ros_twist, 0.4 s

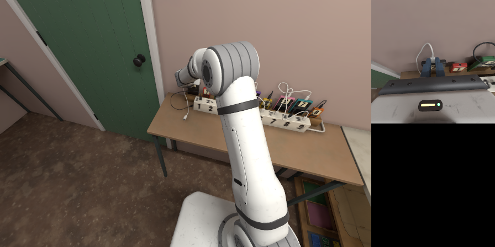R 723 353 172, 82 1 -58, 2 -100 0, 11. Base. Camera -6 172 705, 60 19 -78, 30 -95 0

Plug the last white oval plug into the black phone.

twist: {linear: {x: -0.001, y: 0.001, z: 0.020}, angular: {x: 0.00, y: 0.00, z: 0.00}}
gripper: {position: 0.000}
cmd_vel: {linear: {x: 0.000, y: 0.000}, angular: {z: 0.000}}
